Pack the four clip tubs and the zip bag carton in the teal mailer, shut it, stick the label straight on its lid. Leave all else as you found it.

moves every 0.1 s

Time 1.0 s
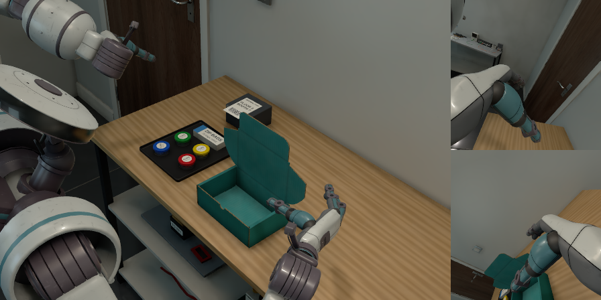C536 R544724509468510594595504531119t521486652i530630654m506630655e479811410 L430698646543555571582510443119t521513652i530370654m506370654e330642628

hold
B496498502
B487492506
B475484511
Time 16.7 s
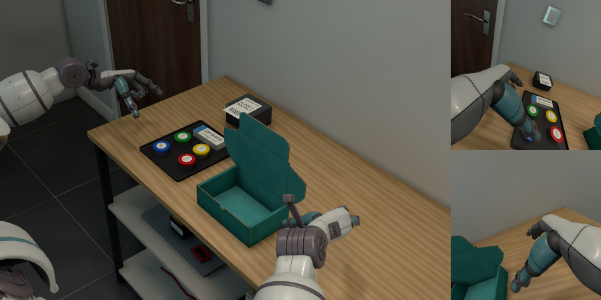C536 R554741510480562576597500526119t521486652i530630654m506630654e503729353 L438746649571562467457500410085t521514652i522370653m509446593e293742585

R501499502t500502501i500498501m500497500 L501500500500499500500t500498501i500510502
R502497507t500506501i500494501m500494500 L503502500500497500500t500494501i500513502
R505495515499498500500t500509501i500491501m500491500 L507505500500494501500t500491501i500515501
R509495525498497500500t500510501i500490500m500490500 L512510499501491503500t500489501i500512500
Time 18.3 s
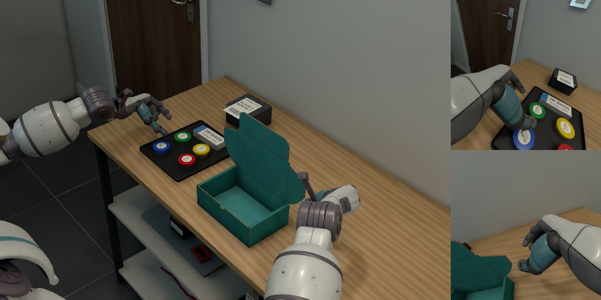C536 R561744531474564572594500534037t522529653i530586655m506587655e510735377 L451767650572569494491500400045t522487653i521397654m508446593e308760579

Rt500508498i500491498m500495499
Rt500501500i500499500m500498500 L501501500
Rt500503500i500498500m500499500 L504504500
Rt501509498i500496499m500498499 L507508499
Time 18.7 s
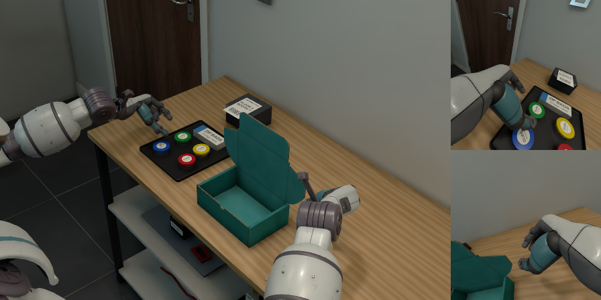C536 R561744531474564572594500534029t522533653i530581654m506583654e510735377 L453768650572569494491500400046t522487653i521397654m508446593e308760579

Rt499500500i500502500m499500500 L513513499
Rt499498500m500500501 L517517499
Rt499495501m500501501 L519518498
L517517498
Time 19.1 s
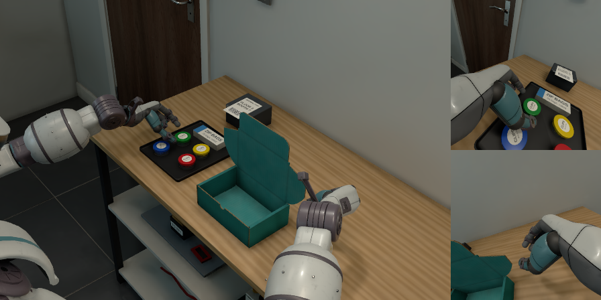C536 R561744531474564572594500534029t521533653i530583654m506583655e510735377 L459774649572569494491500400046t522487653i521397654m508446593e314764577

L515515498
L512512499
L510509499
L506507500
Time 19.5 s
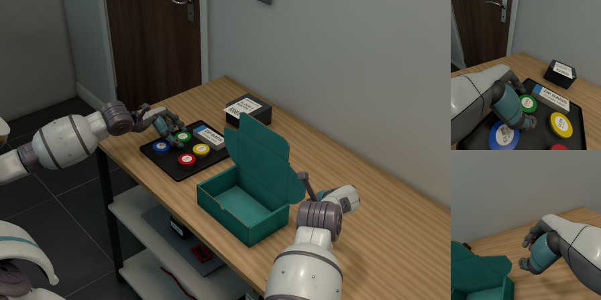C536 R561744531474564572594500534029t521533653i530583654m506583655e510735377 L464779649572569494491500400046t522487653i521397654m508446593e320767575

L503504500
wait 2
Lt499497500i500502500
Lt499494500i500506500
Lt500491500i501509500
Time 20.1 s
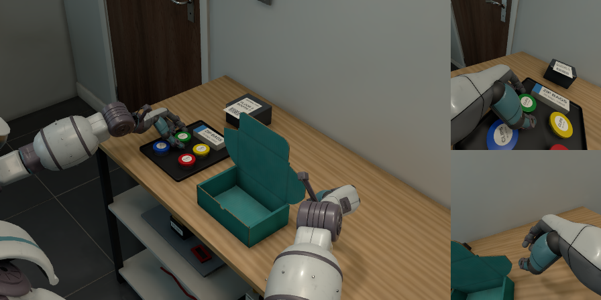C536 R561744531474564572594500534029t521533653i530583654m506583655e510735377 L465780649572569494491500400042t521485653i521399654m508446593e321768575

Lt500489500i501510500
Lt500489500i501511500
Lt500499500i500502500m500500499
Lt500498499i500504499m500500497
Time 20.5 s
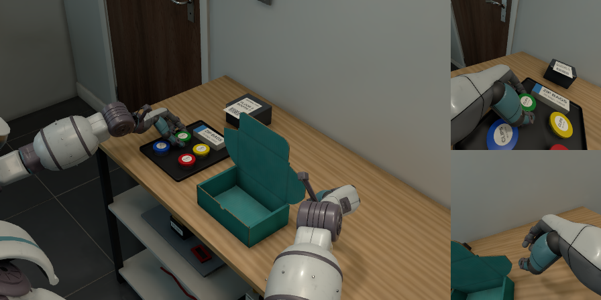C536 R561744531474564572594500534029t521533653i530583654m506583655e510735377 L465780649572569494491500400031t521478653i522407655m508446592e321768575

Lt501494499i501508499m500501496
Li501507499m500500496
Lt501491499i501509499m500500496
Lt501490499m500500496
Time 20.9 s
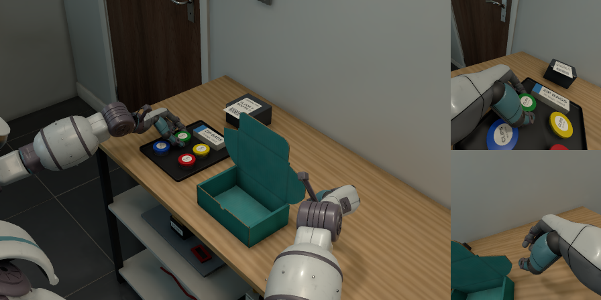C536 R561744531474564572594500534029t521533653i530583654m506583655e510735377 L465780649572569494491500400029t521477653i522408654m509446587e321768575

Lm500500496
Lm500500496
L500499500
L500494500i501509499m500500496
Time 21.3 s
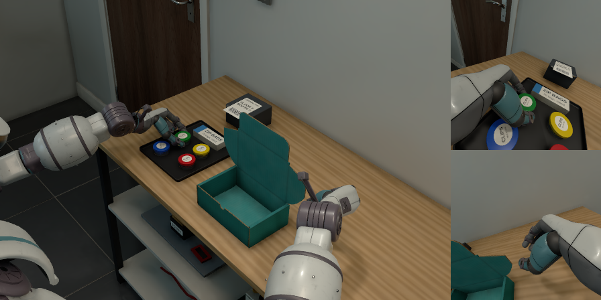C536 R561744531474564572594500534029t521533653i530583654m506583655e510735377 L465780649572569494491500400029t521477653i522408654m509446583e321768575

L500487499
L502479495500502501500e499490509
L504473489500505501500m500499498e497486512
L507471478499510500500
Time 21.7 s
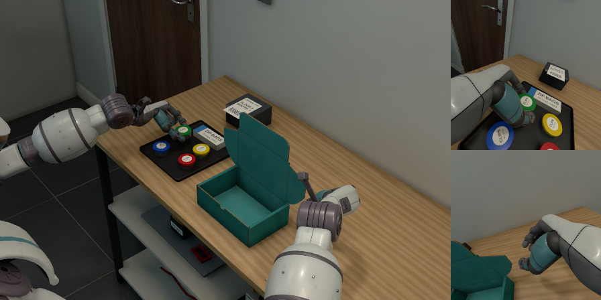C536 R561744531474564572594500534029t521533653i530583654m506583655e510735377 L466770645571569491487500401029t521477653i522408654m509445579e320764578

L510473467499514500500
L513477460500517500500
L515480456500518500500
L516486452499518500500
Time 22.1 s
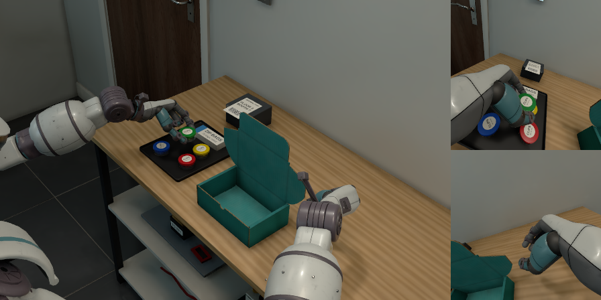C536 R561744531474564572594500534029t521533653i530583654m506583655e510735377 L471761628567570475464500407029t521477653i522408654m509445579e319760582

L516491451499518500500e502492506
L516494450499518500500
L516494451500518500500
L517495450499518499500
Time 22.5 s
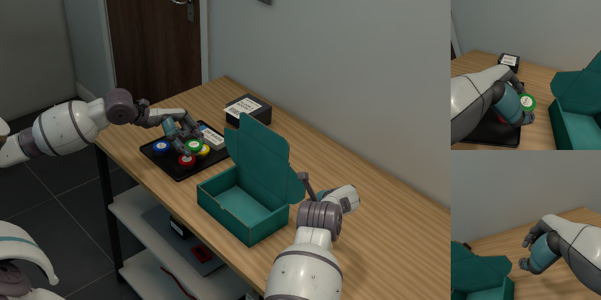C536 R561744531474564572594500534029t521533653i530583654m506583655e510735377 L477759606559570459442501418029t521477653i522408654m509445579e321758583

L518495450499517499500
L520496450499516500500
L522496451500515500500
L528497456500512500500e529504499
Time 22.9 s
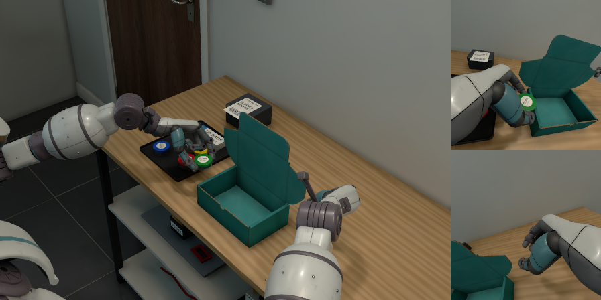C536 R561744531474564572594500534029t521533653i530583654m506583655e510735377 L485757585549570447426501433029t521477653i522408654m509445579e329759583

L534500459499508500500e535505497
L538500462499506500500
L538501462500506500500
L538501462500505500500
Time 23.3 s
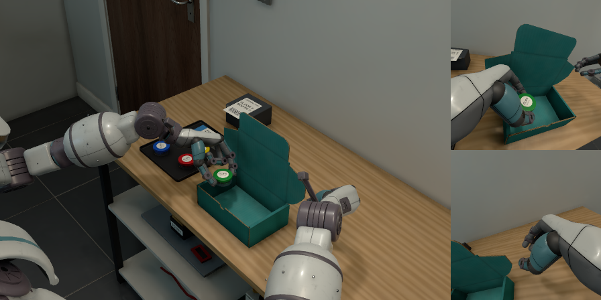C536 R561744531474564572594500534029t521533653i530583654m506583655e510735377 L498757571544569443421500439029t521477653i522408654m509445579e345761581

L536500464500504500500
L529500471500504500500
L519500481
L509500491500501499500
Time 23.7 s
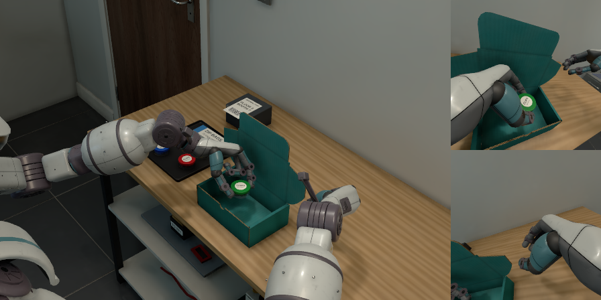C536 R561744531474564572594500534029t521533653i530583654m506583655e510735377 L511757558540570440417500444029t521477653i522408654m509445579e358763577

hold
hold
hold
L503505498
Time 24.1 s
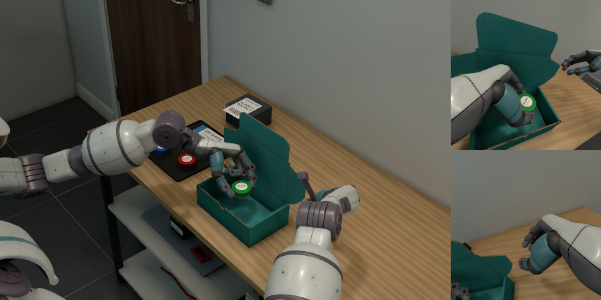C536 R561744531474564572594500534029t521533653i530583654m506583655e510735377 L511757558541569440417501444029t521477653i522408654m509445579e359763577

L506510496
L509517493
L512522491500501500500
L514526489
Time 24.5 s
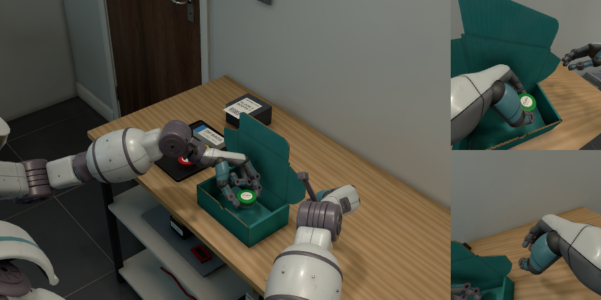C536 R561744531474564572594500534029t521533653i530583654m506583655e510735377 L515764555540569440417500445029t521477653i522408654m509445579e361766574

L514526489
L512524490
L509522492e505505494
L507519494e503504495
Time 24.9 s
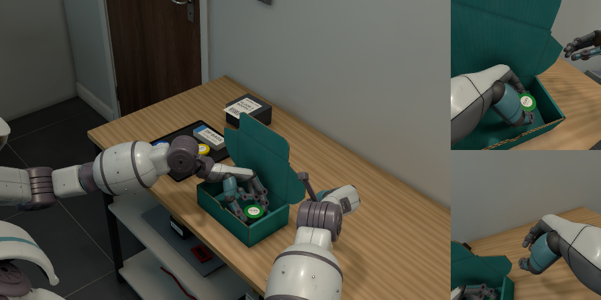C536 R561744531474564572594500534029t521533653i530583654m506583655e510735377 L520774551540569440417500445029t521477653i522408654m509445579e364769570

L505516495500500500500
L504512496
L502509497t500493499i501507499
L501505499t500498500i500502500
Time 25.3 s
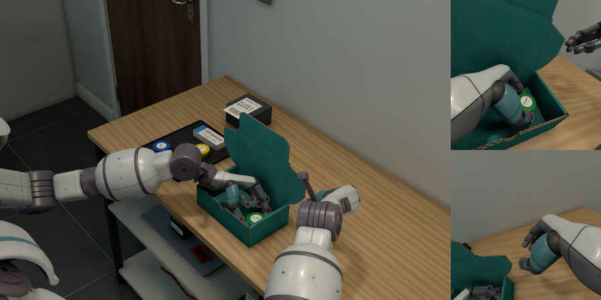C536 R561744531474564572594500534029t521533653i530583654m506583655e510735377 L522779549540569440416500445030t521477653i522408654m509445579e365771568

Lt500501500i500499500
hold
Lt500501500i500499500
Lt500501500
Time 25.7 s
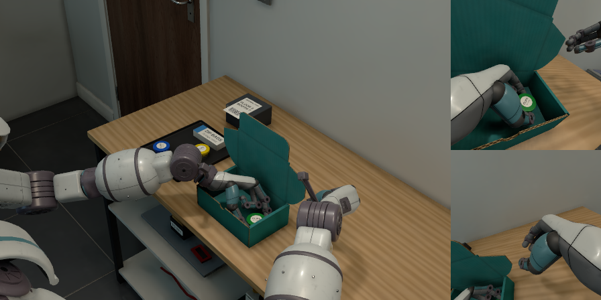C536 R561744531474564572594500534029t521533653i530583654m506583655e510735377 L522779549540569440417500445032t521479653i522406655m509445579e365771568

Lt500503500i500497500
Lt500506500i500494500m500501504
Lt500504500i500495500m500501508
Lm500502509
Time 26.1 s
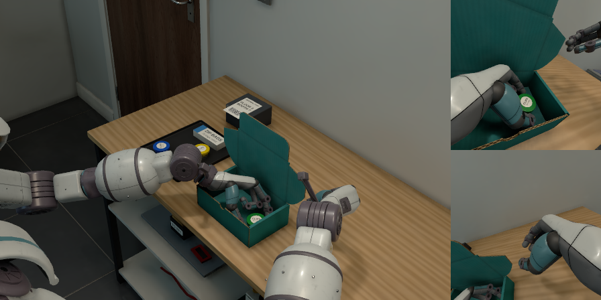C536 R561744531474564572594500534029t521533653i530583654m506583655e510735377 L522779549540569440417500445039t521483653i521401655m509446584e365771568

Lm500500508
Lm500499506
Lm500499504
hold
Lm500500501
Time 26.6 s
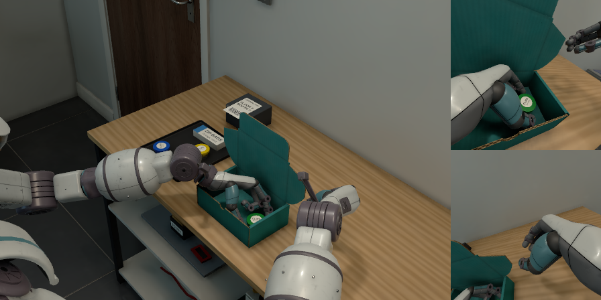C536 R561744531474564572594500534029t521533653i530583654m506583655e510735377 L522779549540569440417500445040t521484653i521401655m509446592e365771568

L500499500
L499495502
L497490504
L492481507
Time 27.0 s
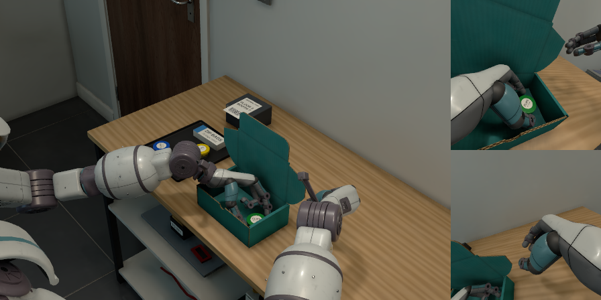C536 R561744531474564572594500534029t521533653i530583654m506583655e510735377 L521776550540569440417500445040t521484653i521401655m509446592e365770569

L488473509
L483466511
L480464511t500499500i500501500
L477465515
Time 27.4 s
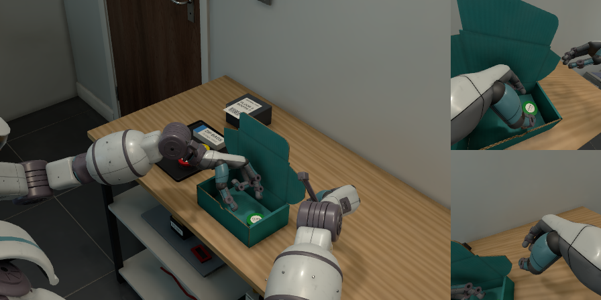C536 R561744531474564572594500534029t521533653i530583654m506583655e510735377 L513762555540569440417501445039t521483653i522401655m509446592e361766574

L474470519
L470480528
L466489534501500501500e467486518
L463496539e462486517
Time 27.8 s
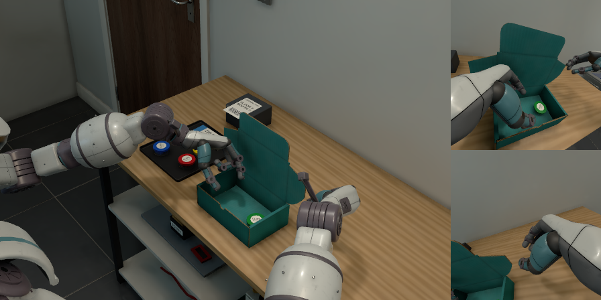C536 R561744531474564572594500534029t521533653i530583654m506583655e510735377 L500755567540570441417501444039t521483653i522402655m509446592e350761581

L462497541500499501500
L463499542500499501500
L466499543501499501500
L474502547501499501500
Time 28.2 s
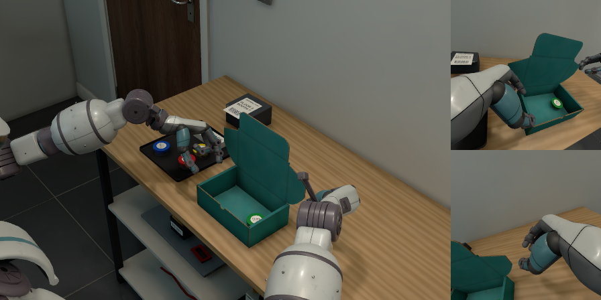C536 R561744531474564572594500534029t521533653i530583654m506583655e510735377 L486755585540571442418500443039t521483653i522402655m509446592e335756585

L483503550501498501500
L491505553502497502500
L496506555503497502500
L499506556503497502500
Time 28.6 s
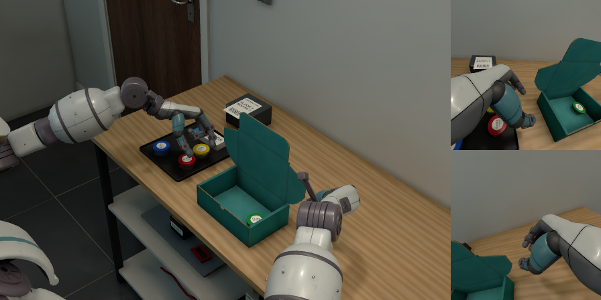C536 R561744531474564572594500534029t521533653i530583654m506583655e510735377 L482757607541573446420500440039t521483653i522402655m509446592e333752588

L499506555502497502500
L498506555503496502500
L498507555503496502500
L498507555503496502500e516486507
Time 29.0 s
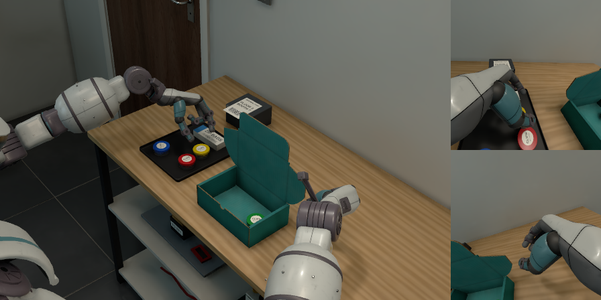C536 R561744531474564572594500534029t521533653i530583654m506583655e510735377 L482760631541576449423500437039t521483653i522402655m509446592e338748590

L499506556503496502500e518484508
L499506555503496502500
L499507551503496502500
L499505541503497502500
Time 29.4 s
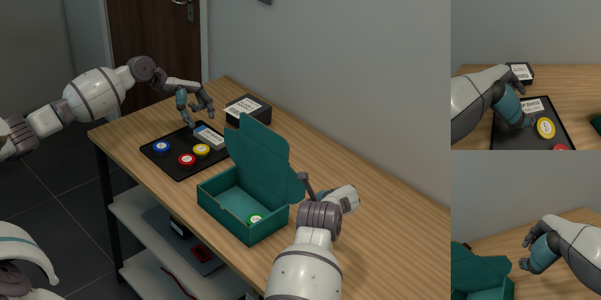C536 R561744531474564572594500534029t521533653i530583654m506583655e510735377 L481763653541578454426500433039t521483653i522402655m509446592e347742593

L499503528
L500501514
hold
L500500500501499500500
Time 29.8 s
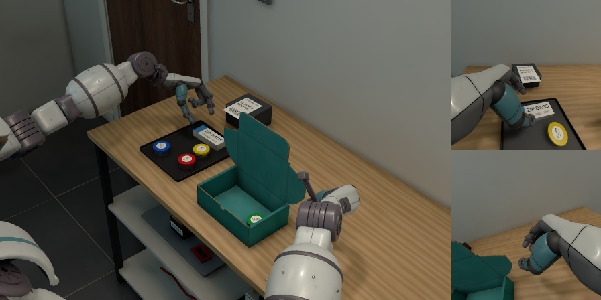C536 R561744531474564572594500534029t521533653i530583654m506583655e510735377 L481763658541579455426500433039t521483653i522402655m509446592e352739594

hold
L500501500
L500501500
L502504498
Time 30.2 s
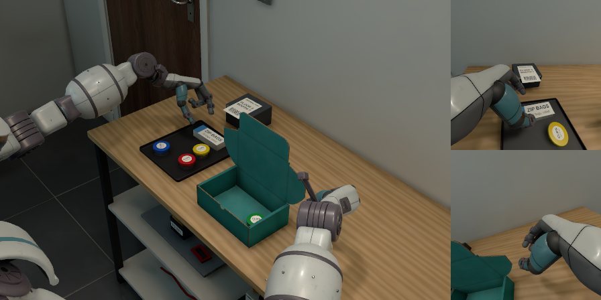C536 R561744531474564572594500534029t521533653i530583654m506583655e510735377 L481763658542579456427500432039t521483653i522402655m509446592e351739594

L504508495
L508514491
L510519489
L511520488
